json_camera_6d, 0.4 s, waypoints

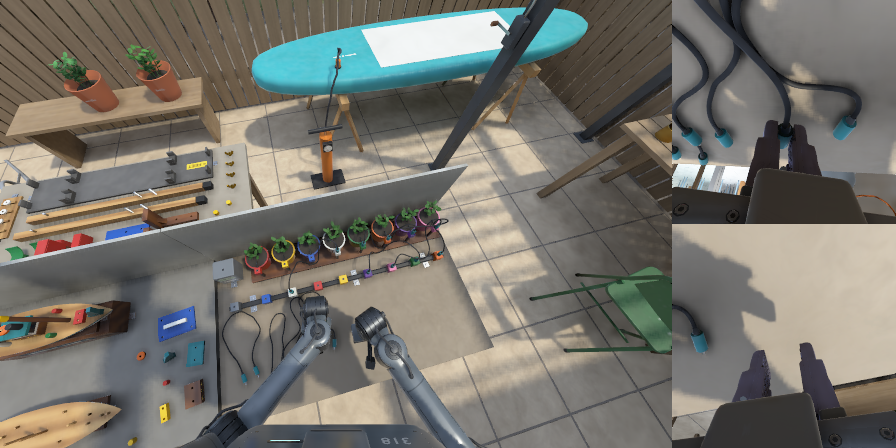R 101 390 779, 3 57 82, 99 -16 7, 30. L -68 422 813, -3 79 61, 100 5 -2, 13. Base. Head 0 66. Camera 954, 0 -41 -91
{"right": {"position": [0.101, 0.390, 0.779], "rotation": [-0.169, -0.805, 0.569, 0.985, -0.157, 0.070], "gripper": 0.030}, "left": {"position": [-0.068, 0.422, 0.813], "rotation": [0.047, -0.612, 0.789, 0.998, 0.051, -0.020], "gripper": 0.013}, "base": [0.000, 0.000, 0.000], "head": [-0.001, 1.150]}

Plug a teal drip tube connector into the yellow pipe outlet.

{"right": {"position": [-0.008, 0.408, 0.801], "rotation": [-0.162, -0.768, 0.619, 0.986, -0.155, 0.065], "gripper": 0.030}, "left": {"position": [-0.174, 0.406, 0.793], "rotation": [0.051, -0.816, 0.577, 0.999, 0.049, -0.018], "gripper": 0.000}, "base": [0.000, 0.000, 0.000], "head": [-0.001, 1.150]}
